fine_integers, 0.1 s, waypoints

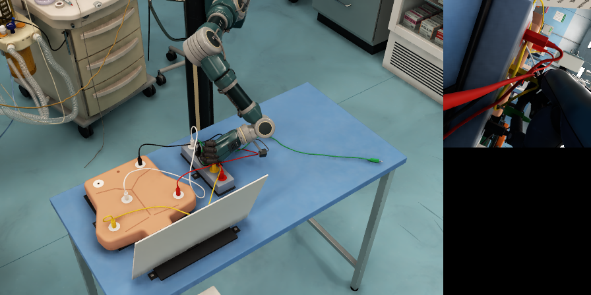R 55 -663 79, -93 17 -34, -18 -98 -2, 0, tips 17 36 106, 19 57 109, 7 45 63, -10 43 56, -22 42 51. Base. Camera 368 -1924 1340, -14 71 -69, 98 18 -1
5546,-66319,7923,-24670,2027,17341,0,1723,3635,10609,1869,5729,10862,655,4531,6291,-1004,4310,5585,-2187,4167,5085,0,0,0

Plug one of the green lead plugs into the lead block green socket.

5929,-65874,7941,-24667,2034,17345,0,2036,5833,9095,2343,3428,9102,649,4494,6360,-1016,4336,5567,-2149,4167,5082,19,3,8
